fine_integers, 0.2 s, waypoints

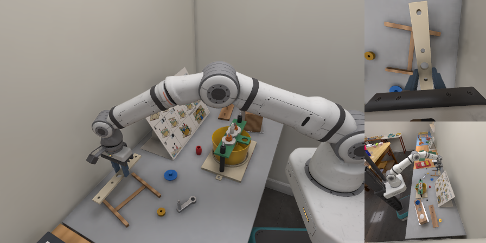R 774 -43 93, 0 0 -100, 92 -40 0, 31. Base. Camera 469 514 741, 9 -80 -60, -100 -7 -7
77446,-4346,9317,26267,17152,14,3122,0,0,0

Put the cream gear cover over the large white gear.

67733,-9000,14317,26413,17072,10,0,-64,-1,-7
